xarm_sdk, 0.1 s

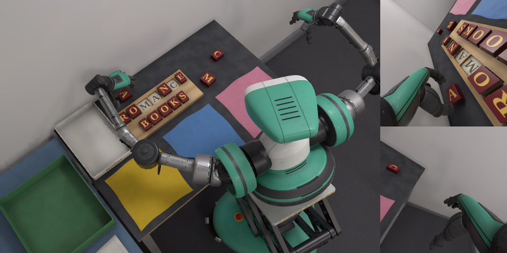R 496 -348 179, 0 0 -100, 100 0 0, 96, tips 15 -12 123, 21 106 124, 4 106 125, -13 107 122, -28 104 102. L 674 397 59, 23 4 -97, -20 98 -1, 59, tips 15 -10 124, 23 -84 125, 7 -85 125, -10 -40 66, -21 -39 60. Base. Camera -265 517 1520, 40 -18 -90, -47 -88 -4
right.set_servo_cartesian([495.6, -348.2, 179.4, -180.0, 0.0, 90.0])
right.set_gripper_position(850)
right.move_thumb(14.9, -12.0, 123.1)
right.move_index(21.1, 105.6, 124.2)
right.move_middle(3.9, 106.3, 125.3)
right.move_ring(-12.6, 106.7, 121.6)
right.move_little(-28.2, 104.4, 102.2)
left.set_servo_cartesian([673.5, 396.9, 58.7, -179.7, 13.5, -168.5])
left.set_gripper_position(526)
left.move_thumb(14.6, -9.7, 124.2)
left.move_index(23.3, -83.7, 125.4)
left.move_middle(6.7, -84.6, 125.3)
left.move_ring(-9.7, -40.5, 65.7)
left.move_little(-21.0, -39.3, 59.6)
base.move(0.0, 0.0, 0.0)

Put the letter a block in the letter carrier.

right.set_servo_cartesian([495.3, -348.2, 179.5, -180.0, 0.0, 90.0])
left.set_servo_cartesian([673.8, 397.6, 50.4, -179.9, 13.8, -168.6])
left.set_gripper_position(530)
left.move_thumb(14.7, -9.4, 124.3)
left.move_index(23.3, -83.8, 125.4)
left.move_middle(6.7, -84.8, 125.4)
left.move_little(-21.6, -39.3, 59.0)
base.move(0.1, 0.0, 0.0)
